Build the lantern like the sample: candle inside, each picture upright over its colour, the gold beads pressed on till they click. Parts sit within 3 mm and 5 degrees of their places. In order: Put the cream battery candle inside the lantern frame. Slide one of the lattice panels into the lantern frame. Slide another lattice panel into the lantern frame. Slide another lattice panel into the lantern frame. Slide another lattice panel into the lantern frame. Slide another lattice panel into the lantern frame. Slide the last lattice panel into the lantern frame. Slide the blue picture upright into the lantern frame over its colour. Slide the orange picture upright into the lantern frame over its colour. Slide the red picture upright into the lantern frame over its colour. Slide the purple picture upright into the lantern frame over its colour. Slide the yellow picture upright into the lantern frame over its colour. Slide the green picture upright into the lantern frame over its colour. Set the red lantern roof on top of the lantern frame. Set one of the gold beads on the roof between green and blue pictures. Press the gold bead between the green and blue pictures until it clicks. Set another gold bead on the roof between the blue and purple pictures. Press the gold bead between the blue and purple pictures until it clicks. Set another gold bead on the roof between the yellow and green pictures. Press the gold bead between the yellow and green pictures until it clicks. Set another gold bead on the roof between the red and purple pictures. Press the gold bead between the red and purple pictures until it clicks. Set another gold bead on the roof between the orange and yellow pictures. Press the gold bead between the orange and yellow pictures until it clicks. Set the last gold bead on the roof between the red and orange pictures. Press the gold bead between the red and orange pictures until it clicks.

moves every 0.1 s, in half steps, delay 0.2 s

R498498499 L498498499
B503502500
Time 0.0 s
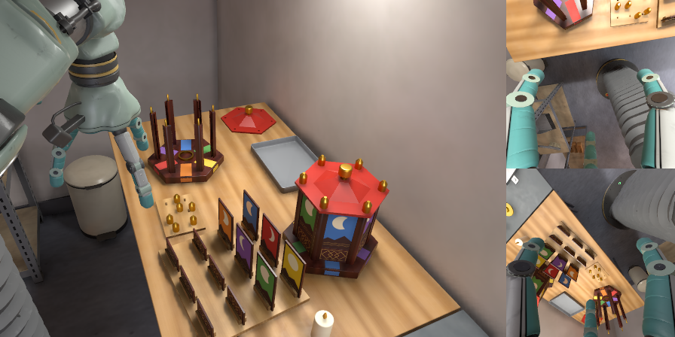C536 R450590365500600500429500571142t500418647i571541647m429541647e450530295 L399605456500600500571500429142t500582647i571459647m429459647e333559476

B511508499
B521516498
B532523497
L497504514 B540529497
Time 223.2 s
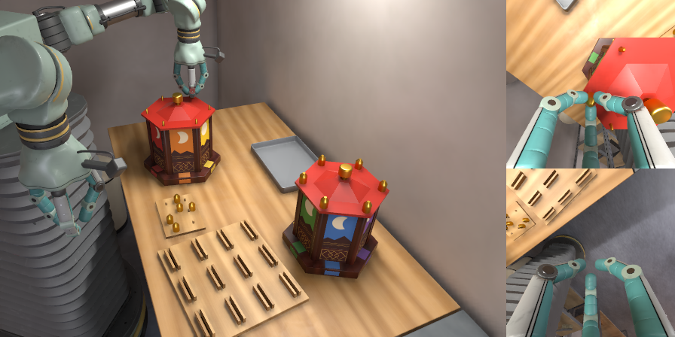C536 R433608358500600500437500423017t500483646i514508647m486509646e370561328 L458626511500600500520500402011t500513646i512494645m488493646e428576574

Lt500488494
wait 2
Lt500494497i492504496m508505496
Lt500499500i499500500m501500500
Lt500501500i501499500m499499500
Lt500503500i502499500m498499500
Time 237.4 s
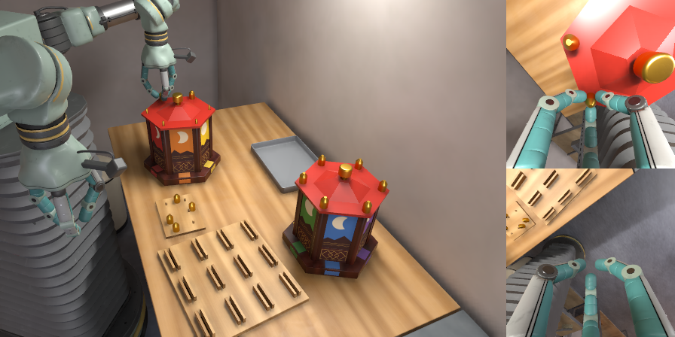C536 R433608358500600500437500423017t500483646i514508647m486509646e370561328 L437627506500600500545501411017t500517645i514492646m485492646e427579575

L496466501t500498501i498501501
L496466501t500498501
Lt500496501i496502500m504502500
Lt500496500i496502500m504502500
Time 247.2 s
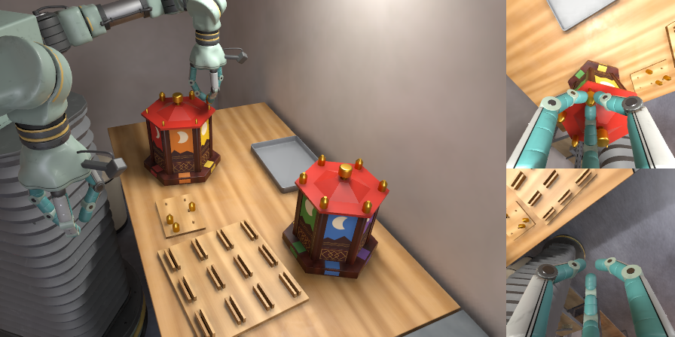C536 R433608358500600500437500423017t500483646i514508647m486509646e370561328 L472622495499600500545500411011t500514646i512494646m489493646e440572557

L497512501
L497512501
L497512501
L498514499
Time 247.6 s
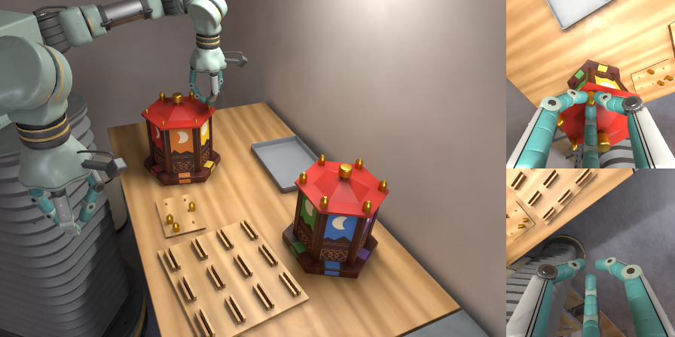C536 R433608358500600500437500423017t500483646i514508647m486509646e370561328 L472624495499600500545500411011t500514646i512494646m488494646e440573557

L498510499
hold
hold
hold
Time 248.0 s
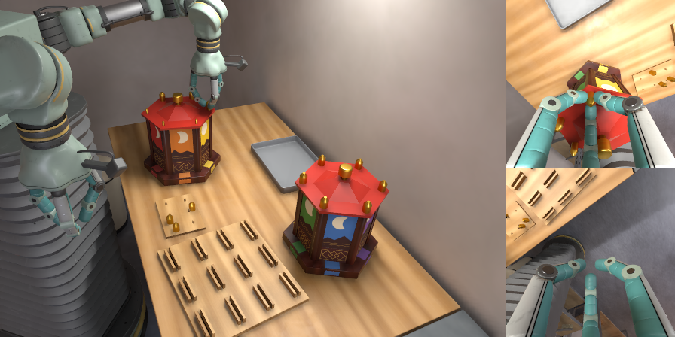C536 R433608358500600500437500423017t500483646i514508647m486509646e370561328 L472627495499600500545500411011t500514646i512494646m488494646e440574558

Lt500490495i487507493m513508493
Lt500497499i496502498m504503498
Lt500501500i501500500m499500500
Lt500502500i502499500m498499500
Lt500503500i502499500m497499500
Lt500503500i502499500
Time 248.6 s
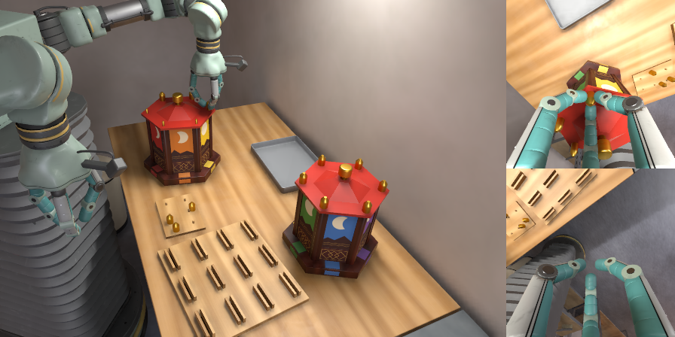C536 R433608358500600500437500423017t500483646i514508647m486509646e370561328 L472626495499600500545500411016t500516646i514492646m487492646e440574558

Lm498499500
Lt500501500
L497496501i501499500m498499500
L497488501501500498500t500501500i501499500m498499500
L497476501t500497500i497501500m504502500
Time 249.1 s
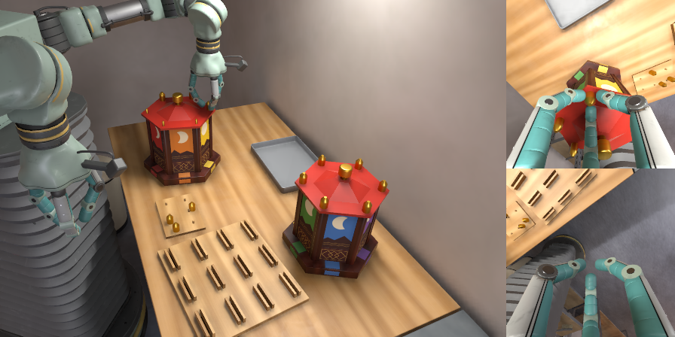C536 R433608358500600500437500423017t500483646i514508647m486509646e370561328 L472626495498600500545500410020t500518646i516491646m484491646e440574557

L497470501m504502500
L498468499501500498500
L498478499t500496500i496502500m504502500
Li496502500m504502500
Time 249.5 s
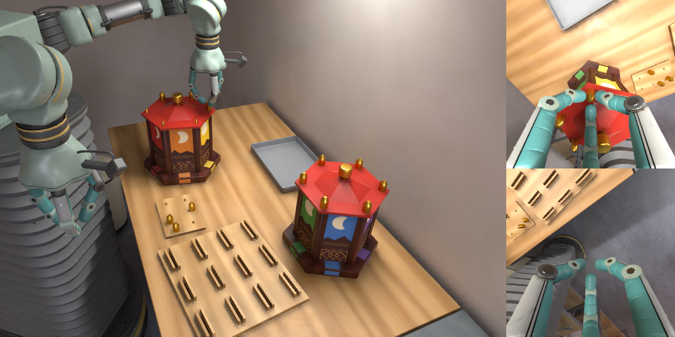C536 R433608358500600500437500423017t500483646i514508647m486509646e370561328 L472623495499600500545500411015t500516646i514492646m487493646e440572557

L499502502t500496500i496502500m504502500
L499514502t500496500i496502500m504502500
L497522501i496502500m504502500
L497526501t500496500i496502500m504502500
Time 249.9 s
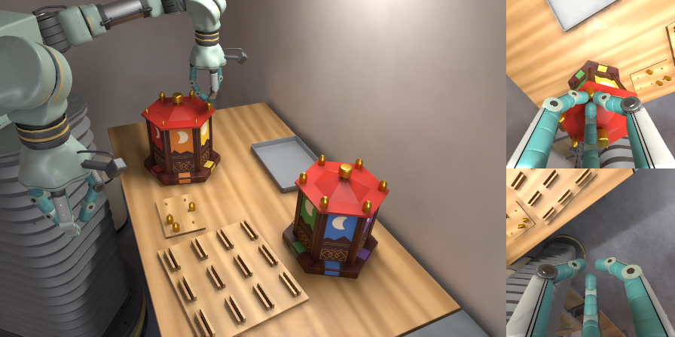C536 R433608358500600500437500423017t500483646i514508647m486509646e370561328 L472623495500600500545500411005t500511646i509495646m491495647e440572557

L497524501t500496501i501500500m501500500
L497526501t500496498i492504496m508505495
L497524501i491505495
Lt500497497i491505496
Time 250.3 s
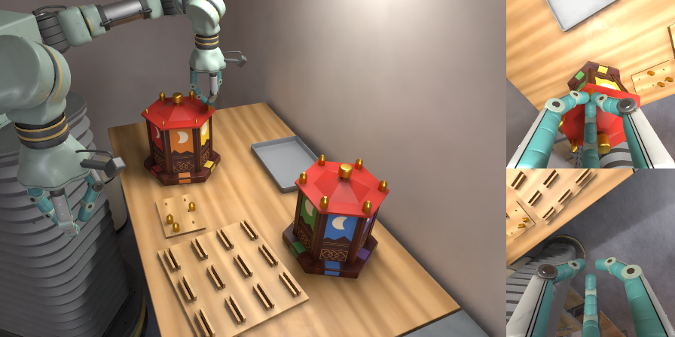C536 R433608358500600500437500423017t500483646i514508647m486509646e370561328 L472624495501600500545500411004t500508646i510494647m492495647e440573557

L499522502
Lt500495498i490506495m509506495
hold
Lt500494497i488507494m511507494
L499514502t500493496i487507493m512507493
L499502502t500492496i486508492m513508492
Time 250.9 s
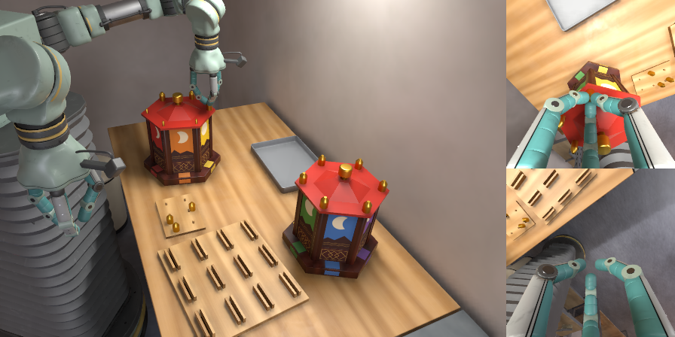C536 R433608358500600500437500423017t500483646i514508647m486509646e370561328 L472624495500600500545500411003t500509645i510494647m492495646e440573557

L498480499t500491496i485509492m514509492
L498454495t500491495i484509490m516509490
L494440475t500490495i483510490
L489448443t500495497i489507493m511506493
L483476407t500496498i491505494m509505494
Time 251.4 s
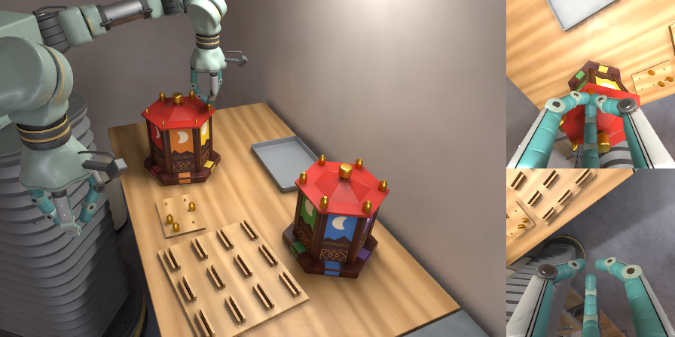C536 R434608358499600500437500423017t500483646i514508647m486509646e370561328 L472620494499600500545500411000t500506644i506496645m495497645e440570556

L481504372t500504500i499500498m500500498
L480530350t500512501i509495500m490494500
L478550343t500515502i512493501m487492501e552538363
L479576352
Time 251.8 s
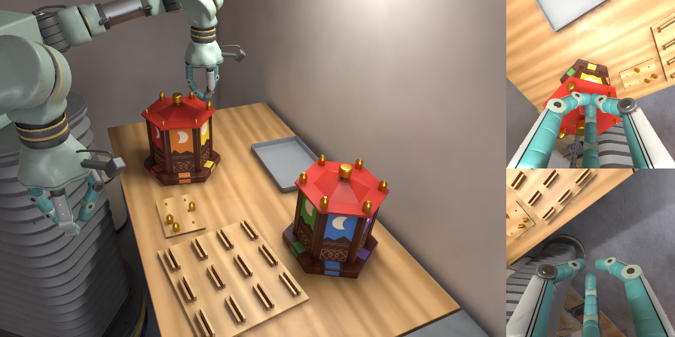C536 R433608358500600500437500423017t500483646i514508647m486509646e370561328 L470618476500600501545501410002t500510644i508496645m492496645e446569542

L481602372
L483624389
L483634400
L485632412
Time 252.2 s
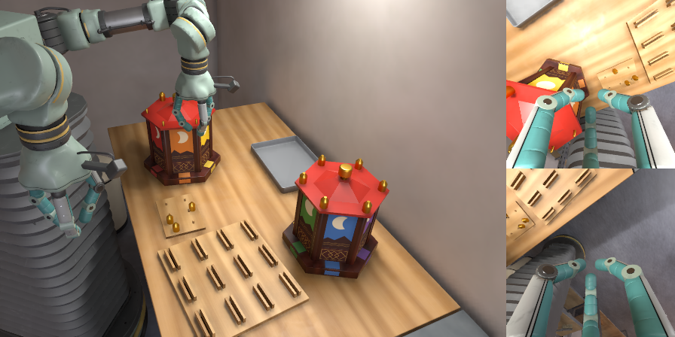C536 R433608357500600500437500422017t500483646i514508647m486509646e370561328 L467630455499600501545501411027t500522647i518490646m481489646e453579522

L488622428
L490600452
L494574475
L496548492
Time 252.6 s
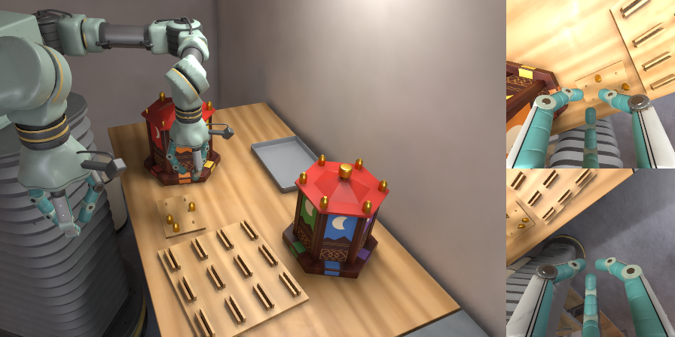C536 R433608357500600500437500423017t500483646i514508647m486509646e370561328 L465654440499600501545501411028t500522647i518489647m481489647e454592509

L497526501
L497514503
hold
L499500502
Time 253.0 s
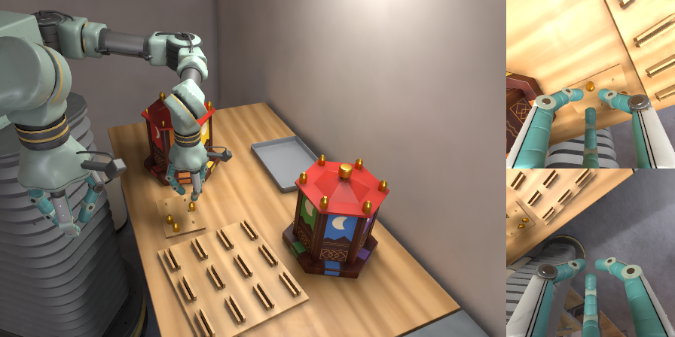C536 R433608358500600500437500423017t500483646i514508647m486509646e370561328 L465661439500600500545500411028t500522647i518489647m481489647e454597508

hold
hold
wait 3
L498496506
hold
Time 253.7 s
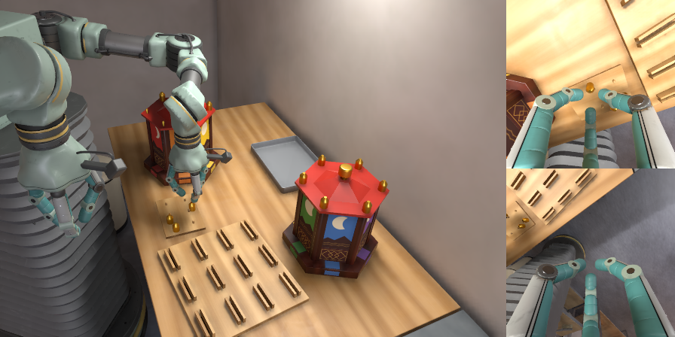C536 R433608357500600500437500423017t500483646i514508647m486509646e370561328 L465661439500600500545500411028t500522647i519489647m481489647e454597508

hold
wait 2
L499508504
L497522503
L497540503
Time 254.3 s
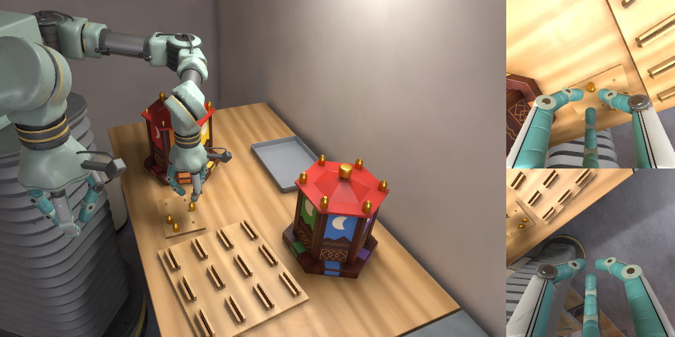C536 R433608357500600500437500423017t500483646i514508647m486509646e370561328 L465661439500600500545500410028t500522647i519489647m481489647e454597509

L497550503t500496500i496502500m504502500
L497546503t500495500
L497538501t500495500i496502500m504503500
L497522501t500495500i496502500m504503500
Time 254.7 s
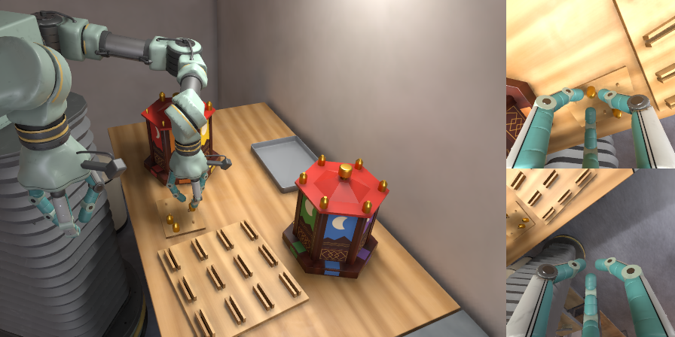C536 R433608357500600500437500423017t500483646i514508647m486509646e370561328 L465668439500600500545500410023t500519647i516491647m483490647e453601508

Lt500496498i494504497m506504497
Lt500485492i480512488m520511488
Lt500496498i494503497m506503497
Lt500488495i485508492m515508492
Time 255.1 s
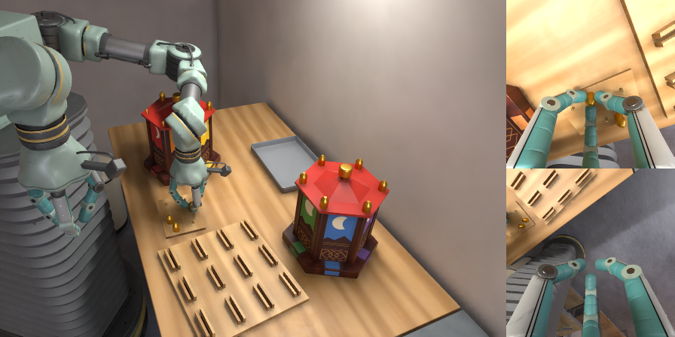C536 R433608357500600500437500423017t500483646i514508647m486509646e370561328 L465671439500600500545500411013t500514645i512493646m487493645e453603508

Lt500479489i474514482m525514483
L499490504t500474484i469518475m530517476
L499478504t500477486i471517477m528516478e500498500
L498454506t500480488i475515481m525514482
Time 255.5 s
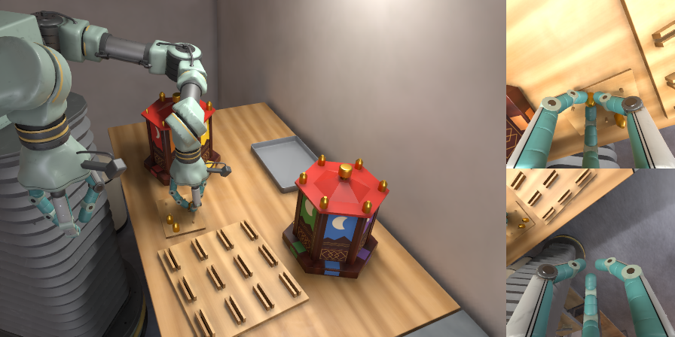C536 R433608357500600500437500423017t500483646i514508647m486509646e370561328 L465671439500600500545500411010t500513645i511493645m488493645e453603508

L494428511t500482490i477514484m523513484
L485398522t500484491i479513485m521512486
L474372537t500485491i480512486m520511487
L463356550t500485492i480512487m519511488
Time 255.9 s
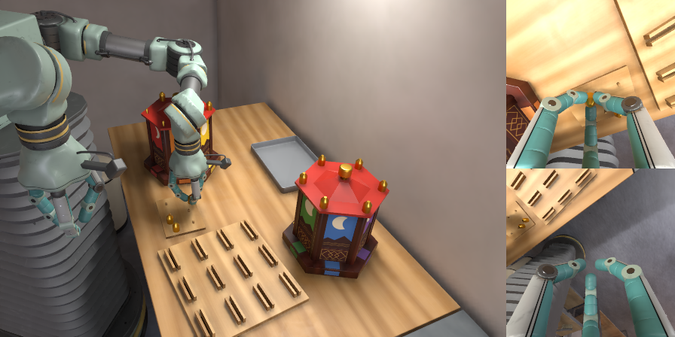C536 R433608357500600500437500423017t500483646i514508647m486509646e370561328 L464659441500600500545500411011t500513645i512493645m488493645e454598510

L457350559t500486492i481511487
L455356558500500500500m519510488
L459370555
L455390558
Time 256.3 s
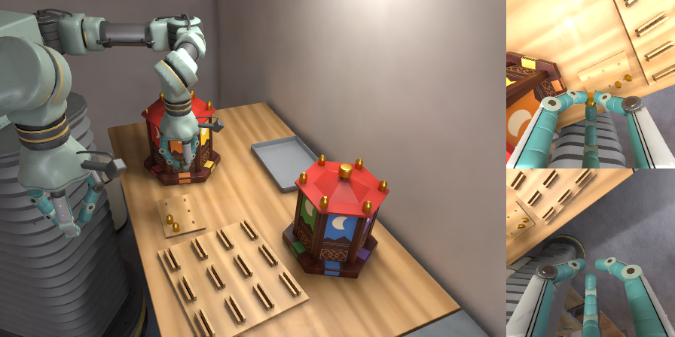C536 R433608358500600500437500423017t500483646i514508647m486509646e370561328 L458638448500600500545500411011t500513645i512493645m488494645e454583519

L450408567
L437426586
L422442608e474478595
L413458624e469494610
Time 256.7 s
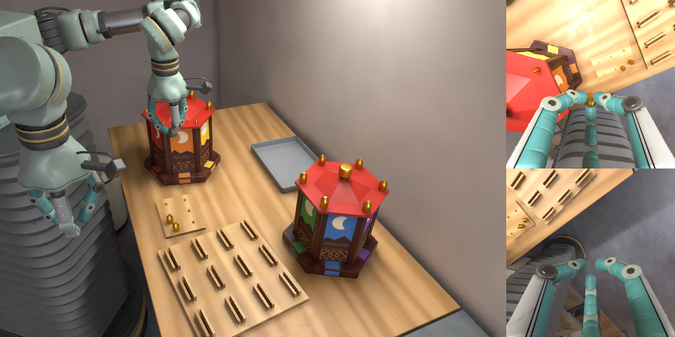C536 R433608357500600500437500423017t500483646i514508647m486509646e370561328 L449621461500600500545500410011t500513645i512493645m488494645e451573529

L409468629
L415482616500500500500
L430496594
L451510565
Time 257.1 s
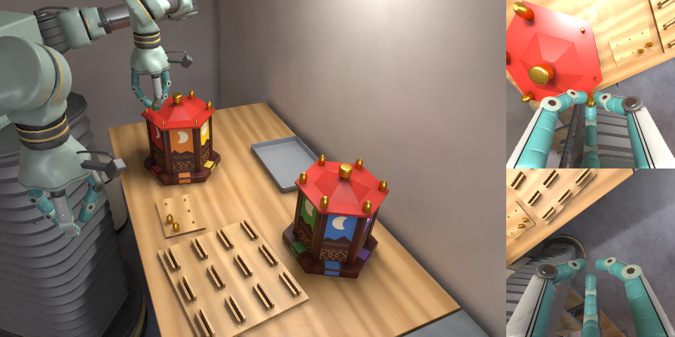C536 R433608358500600500437500423017t500483646i514508647m486509646e370561328 L435616480501600499545499410011t500513645i512493645m488494645e445572547

L472520537
L488522517
L494516504
L497510501
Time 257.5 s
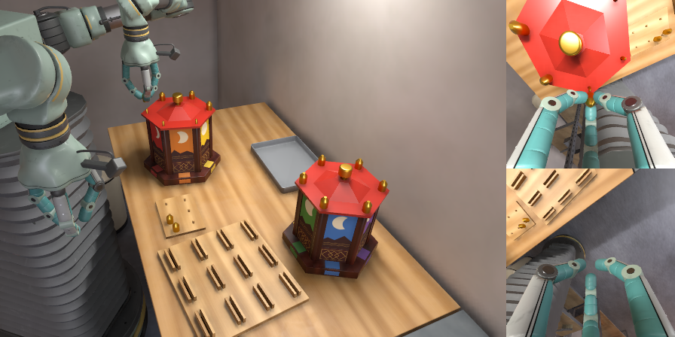C536 R433608358500600500437500423017t500483646i514508647m486509646e370561328 L430619487501600499545499410011t500513645i512493645m488494645e442574554

hold
hold
hold
hold
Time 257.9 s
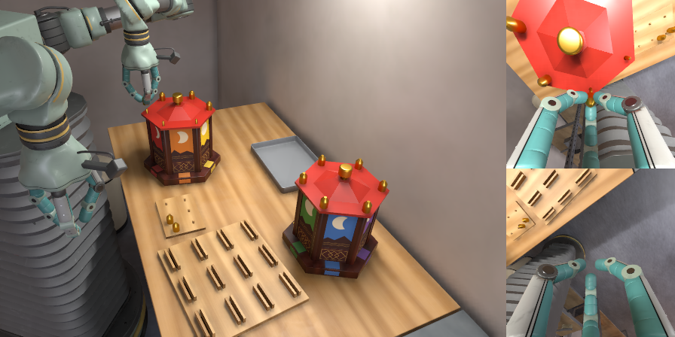C536 R433608358500600500437500423017t500483646i514508647m486509646e370561328 L430621487500600500545500410011t500513645i512493645m488494645e442575554

hold
hold
L498498499
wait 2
L498500499
L498504499
L498506499
L497510501
L497510501
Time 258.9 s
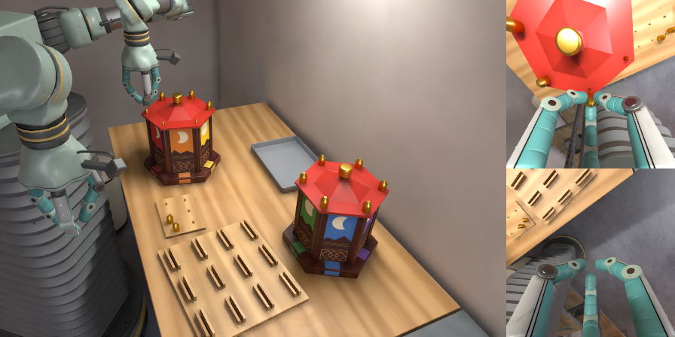C536 R433608358500600500437500423017t500483646i514508647m486509646e370561328 L430621486500600500545500410011t500513645i512493645m488494645e442575554

L497510501
L497510501
L497510501
L497512501
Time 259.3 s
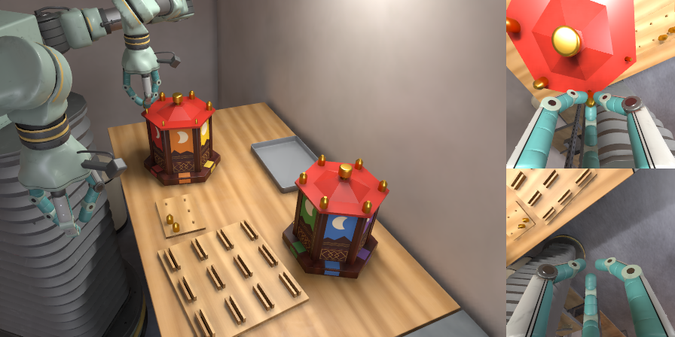C536 R433608358500600500437500423017t500483646i514508647m486509646e370561328 L430623486500600500545500410011t500513645i512493645m488494645e442577554

L497512501
L497512501
L497510501
L497508501
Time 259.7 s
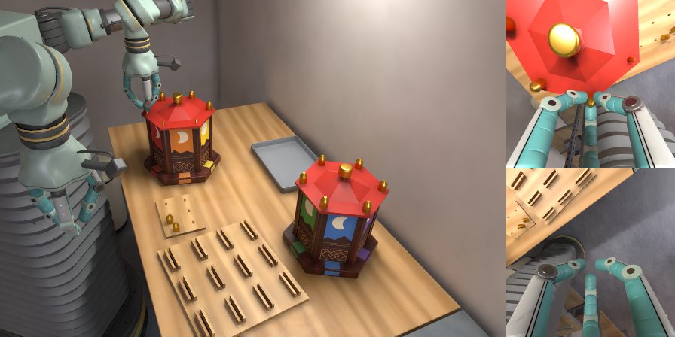C536 R433608358500600500437500423017t500483646i514508647m486509646e370561328 L430625486500600500545500411011t500513645i512493645m488493645e443578554

hold
hold
hold
hold
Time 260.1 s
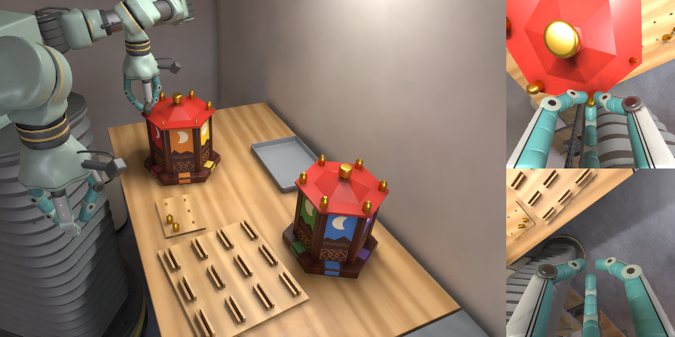C536 R433608358500600500437500423017t500483646i514508647m486509646e370561328 L430627486500600500545500410011t500513645i512493645m488493645e443579554

Lt500492496i490506494m510505495
Lt500499500i499500500m501500500
Lt500502500i501499500m499499500
Lt500503500i502499500m498499500
Li502499499m498499499
Lt500502500
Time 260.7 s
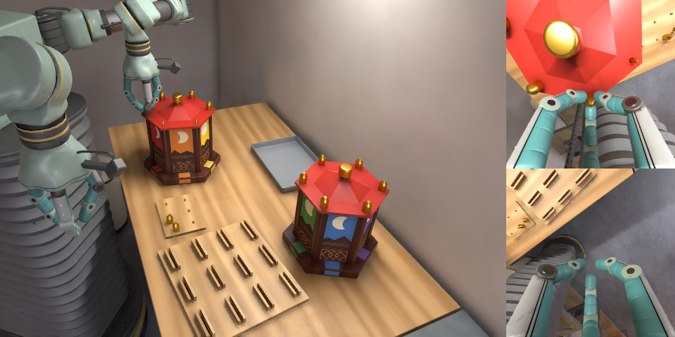C536 R433608358500600500437500423017t500483646i514508647m486509646e370561328 L430627486500600500545500410016t500516646i514492646m486492646e443579554

hold
Lt500502500i502499500m499499500
L497492501i502499501m498499501
L497480501t500502500
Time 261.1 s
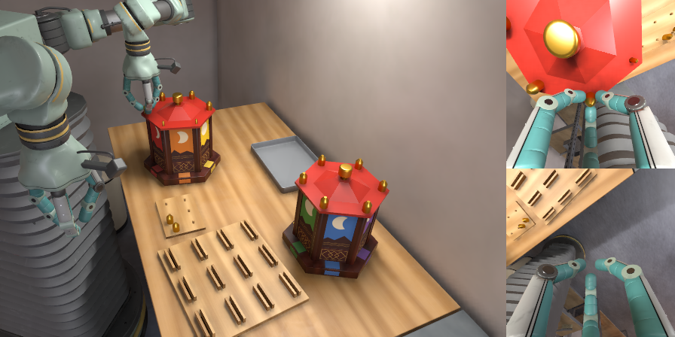C536 R433608358500600500437500423017t500483646i514508647m486509646e370561328 L430627486500600500545500410020t500518646i515491645m485491645e443579554

L497472501t500497501i498501501m502501501
L497468501i497502501
L497472501502500501500
Lt500495500i496503500m504502500
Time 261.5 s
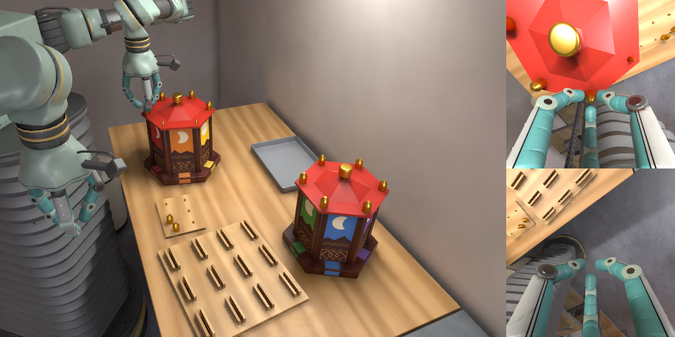C536 R433608358500600500437500423017t500483646i514508647m486509646e370561328 L430623486500600500545499410017t500516647i515491647m485492646e442577554

L497494501t500495500i495503500m504502500
L499508502t500495500i495503500m504502500
L499518502t500495500i495503500m504502500
L497524501t500495500i495503500m504502500
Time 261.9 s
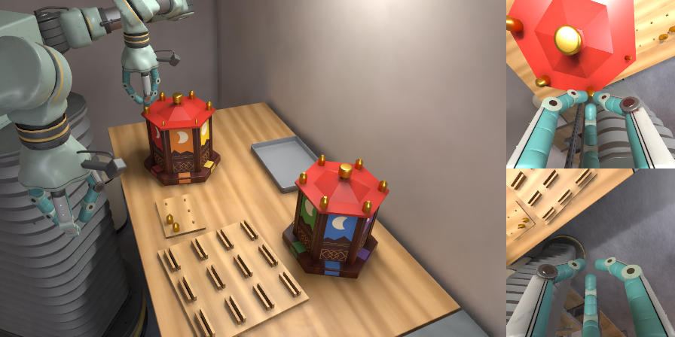C536 R433608358500600500437500423017t500483646i514508647m486509646e370561328 L430622486500600501545501410007t500511647i510495647m489494646e442576554

L497526501t500495500i495503500m504502500
L497524501t500494497i492505495m507504496
L497524503i491505494m507505495
L497524503
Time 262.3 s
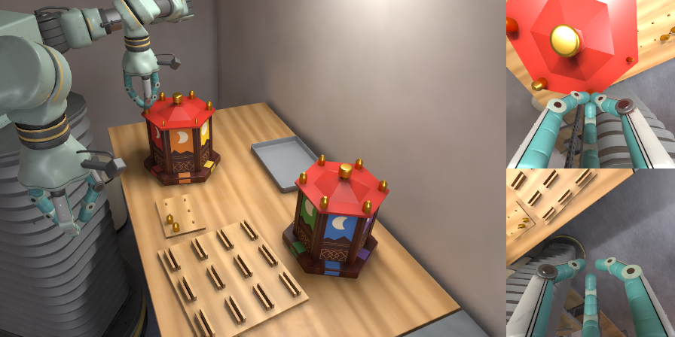C536 R433608358500600500437500423017t500483646i514508647m486509646e370561328 L430624486501600500545500411003t500508647i509495648m491494647e443577554

Li491505495m507505496
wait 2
L497510503
L497496503
L497470501
L499448497500502500500
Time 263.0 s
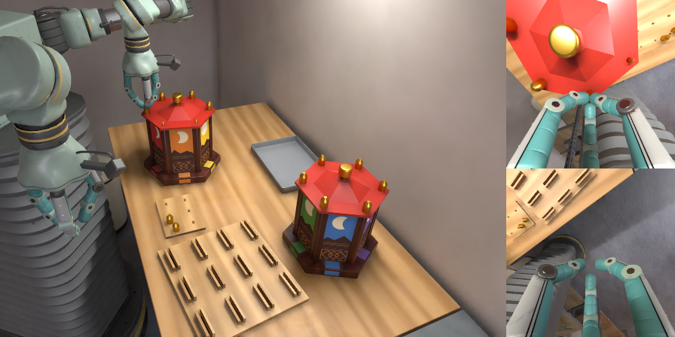C536 R433608358500600500437500423017t500483646i514508647m486509646e370561328 L431624486501600500545500411004t500507646i509494647m490494646e443577554

L505442474498508499500i493505497
L515456446498516499500i495504497
L528486410500528500500t500501499i499501498m501501498
L540510383500534500500t500509500i507497500m494496500
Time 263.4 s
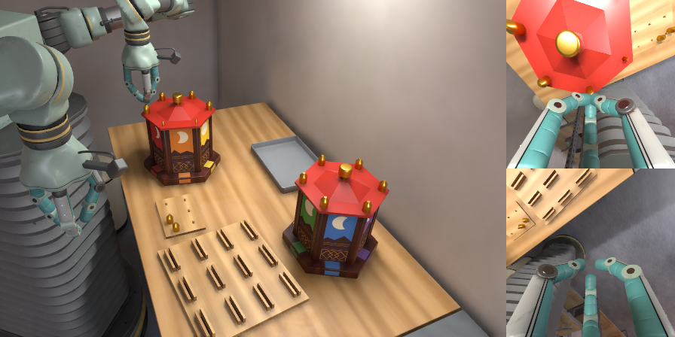C536 R433608358500600500437500423017t500483646i514508647m486509646e370561328 L432617483500600500541500409000t500507646i506496646m493496645e444572550

L549532365500540500500t500514501i512493501m489494501
L551546359500542500500t500513501i512493501m489493502
L546568368500540500500
L542586379498536499500
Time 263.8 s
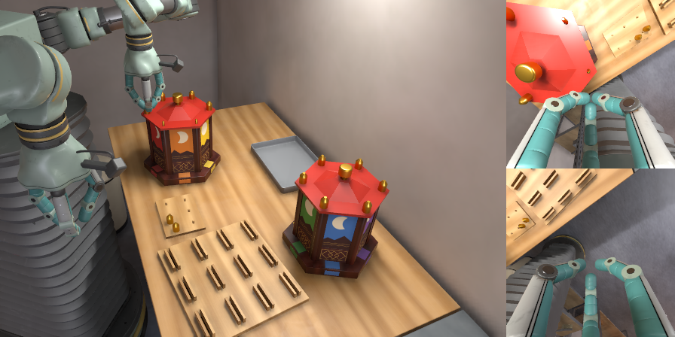C536 R433608357500600500437500423017t500483646i514508647m486509646e370561328 L439621463499600501522501402020t500519646i515491646m485491646e450571531

L538604388498534499500m499499500
L539612393498532499500
L538616397498532499500
L536614402498530499500
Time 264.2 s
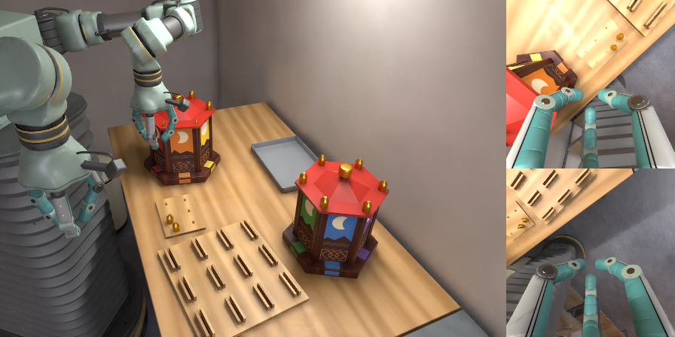C536 R433608357500600500437500423017t500483646i514508647m486509646e370561328 L446636443499600501502501400028t500522646i519489646m481489647e454579512

L528604423498524499500
L520590444499518497500
L511570470e495556468
L504550489e496544482
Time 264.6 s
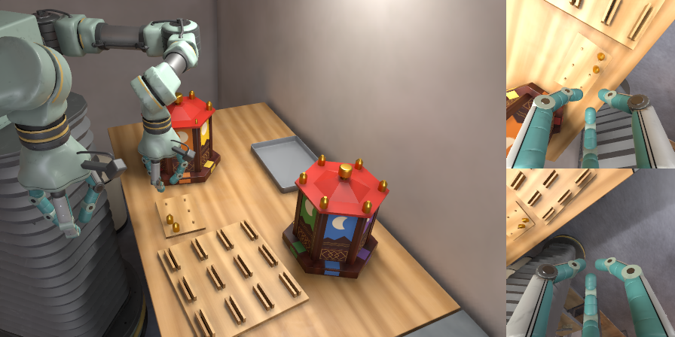C536 R433608357500600500437500423017t500483646i514508647m486509646e370561328 L451652430499600501488501401028t500522646i519489646m481489646e453589498

L501530498
L499516502498500499500
hold
hold
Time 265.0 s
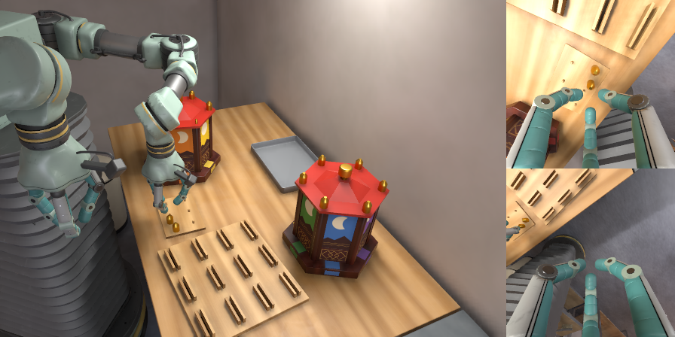C536 R433608358500600500437500423017t500483646i514508647m486509646e370561328 L452660427500600501485501401028t500522646i519489646m481489646e453594497

hold
hold
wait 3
L498496506
hold
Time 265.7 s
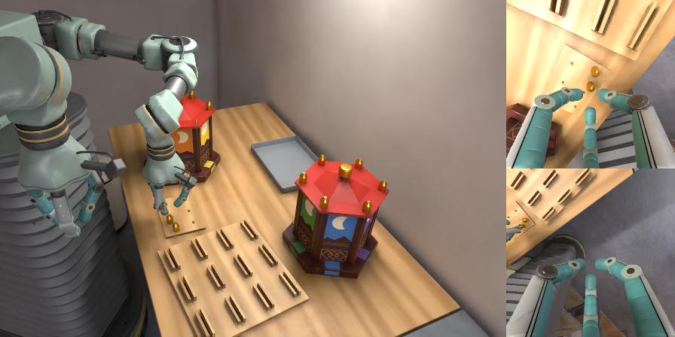C536 R433608357500600500437500423017t500483646i514508647m486509646e370561328 L452661427500600500485500401028t500522646i519489646m481489646e453595497

hold
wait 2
L499508502
L500522500
L500540500498500499500
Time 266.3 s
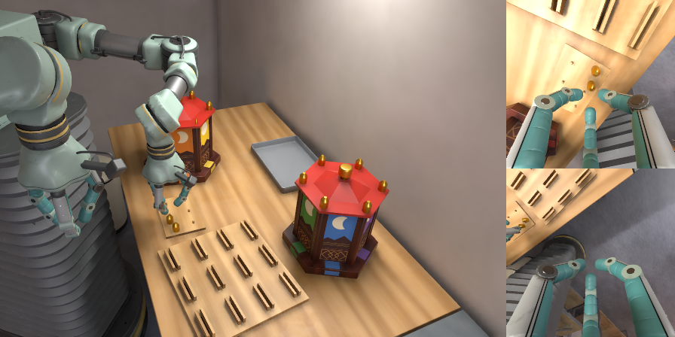C536 R433608357500600500437500423017t500483646i514508647m486509646e370561328 L452661427500600500485500401028t500522646i519489646m481489646e453595497

L500548500t500496500i497502500m503502500
L497546501t500495500i496502500m504503500
L497538501
L497522501t500495500i496502500m504503500
